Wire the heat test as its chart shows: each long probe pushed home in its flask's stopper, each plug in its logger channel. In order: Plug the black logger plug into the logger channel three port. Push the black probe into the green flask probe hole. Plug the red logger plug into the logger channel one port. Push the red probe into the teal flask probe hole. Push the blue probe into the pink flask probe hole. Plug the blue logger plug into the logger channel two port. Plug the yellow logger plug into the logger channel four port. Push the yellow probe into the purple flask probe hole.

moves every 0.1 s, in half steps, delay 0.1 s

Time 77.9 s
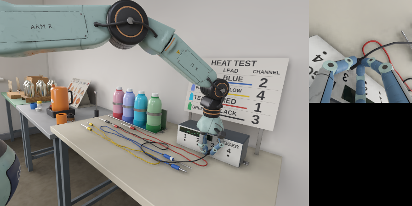C512 R556578398506599510410501543008t500483648i508506647m492505647e479477365

Rt500491485i520509481m480511482
Rt500483481i524512480m476514481
Rt500484487i520511486
R504496508500500500500t500497496i505503499m481508493
R503498512500500500500t500505501i496498504m485505497
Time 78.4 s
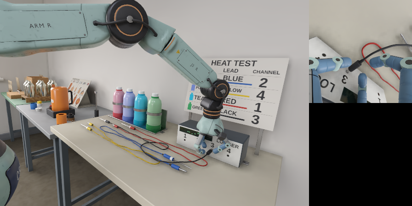C512 R555579397506599511409501542041t500470630i527515628m482516628e479477365

R501500512504500500500t500507502i493497505m486503500
R498506508510498498500t500502502m487501504
R496512504516496495500t500501501m489499505
R492516498518494495500m493497505
R490516490518492495500m497495504
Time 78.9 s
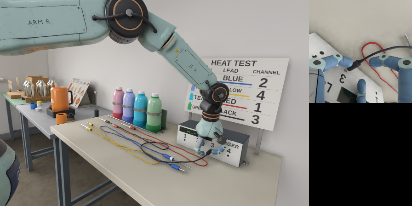C512 R555580398509597520407500538043t500474633i523514632m469519628e479473363

R492512490512494495500m507495504
R496506494508498496500m511496502
Rm511497501
hold
R500500498m503499500
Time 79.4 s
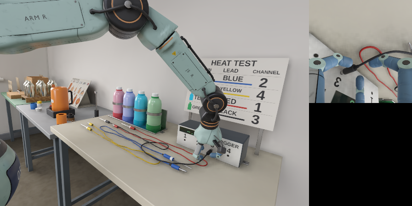C512 R554583397511594531406500534038t500475633i522513632m475514633e480471359

hold
Rt500504500i495497500m505497500
R500502496t500511500i490494500m511494500
R502502492t500511500i490494500
R502502494t500510500i491494500m507496500
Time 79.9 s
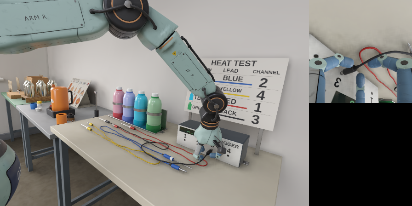C512 R554583396511594531406500534028t500479633i519511633m481511633e480471359

Rt500502497i494496496m506496496
R502500502t500501500i497498500m503498500
Rt500503497i494496495m507496496
R504500504t500509495i487492491m512494492
R506500504t500515489i480488482m518490483
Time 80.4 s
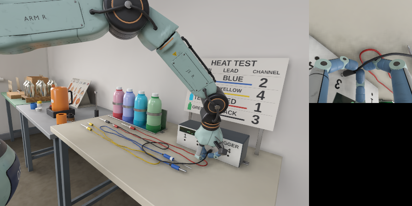C512 R554583395511594531406500534009t500487632i511507632m490505631e480472359

R508500508t500511493i486491489m513492489
R510498510t500506497i493495496m508494495
R511496515t500503499i495497498m505495498
R513498517
R513500517t500503499i496497498m503495498
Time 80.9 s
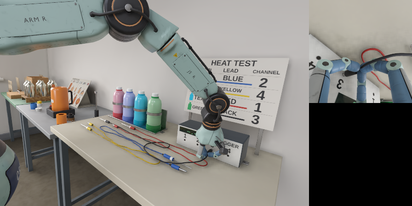C512 R555583396511594531406500534001t500490630i506504630m495506630e480473359

R515500517t500502500i498498499m501496499
R513500515t500501500i499498500m500497499
R511498515i499499500m499497499
R511498515t500500501m499497500
R511500515i499499500m499497500
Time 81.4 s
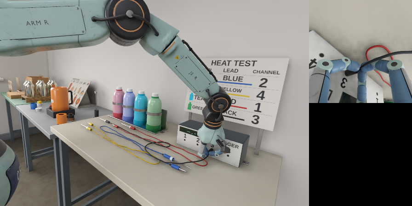C512 R557583398511594531406500534003t500490631i508505631m494507631e481476360

R511500515t500499501m498497500
Ri499498501m498497501
Ri499498501
Rt500498502
Ri500498501m498498501
R504500506t500495502i503500501m495500501
R496500496500500500500t500489503i508503501m490503501
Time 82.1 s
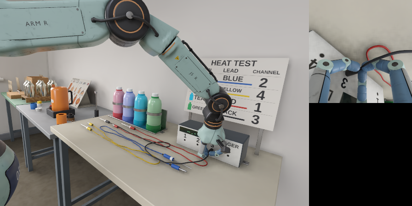C512 R557583398511594531406500535004t500490631i509506632m494508632e481476360

R494500492t500486503i511505501m486505501
R492496490t500488501i511505500m488504501
R491482488t500494499i509504499
R486472491498498502500i504502500m497501500
R474462505498496504500
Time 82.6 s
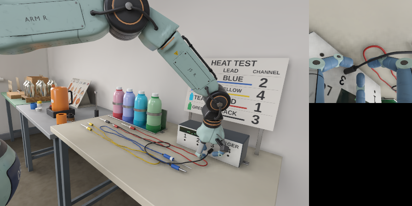C512 R555581396511594531406500535033t500475633i521512632m480512633e480472359

R457456524496490506500
R434456549494484508500t500501500i499499500
R413464568492478510500
R405472576489476512500
R402480580489474512500
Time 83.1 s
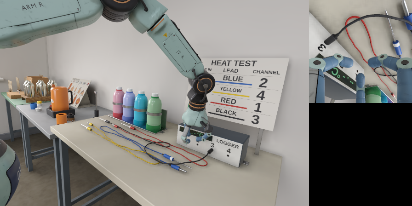C512 R538570407502596526402496522033t500476632i521512633m479512633e473459364

R402484582492472510500
R402488582492472508500
R404490580490472506500
R402492582490470506500
R400494584492468506500
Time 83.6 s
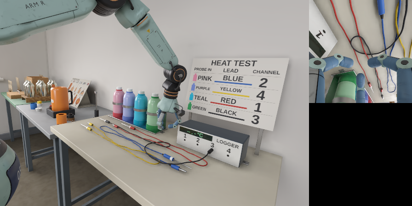C512 R511567429490598516401490497032t500476632i521512632m479512633e462453378

R402498582492470504500
R402498582492470502500
R402500584494468500500
R402502584494470498500
R402504582494470496500
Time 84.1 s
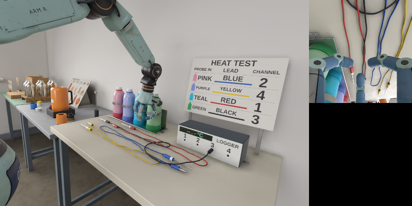C512 R484566451486599505406488469032t500476632i521512632m479512633e450452392

R400504582496470496500
R402508582496470496500
R402510582498470494500
R400512584500472492500
R402516582502474492500
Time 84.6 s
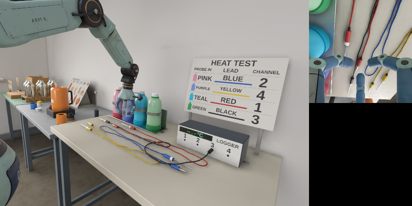C512 R457568473491600498418491444032t500476632i521512632m479512633e435458406

R405520578502474492500
R415524570502476492500
R429526557504482492500
R448528544504488494500
R465528531504492496500
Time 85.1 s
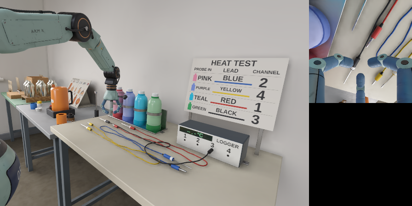C512 R435574491499600498431498428032t500476632i521512632m479512633e420468417

R479524517
R490518508502498500500
R498510502
hold
R500500500
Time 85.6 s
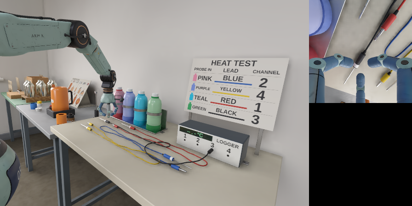C512 R431579494500600500433500426032t500476632i521512632m479512633e417474420

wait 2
R500504498
R500510496
R498518494500498500500
R498524494
R498528494
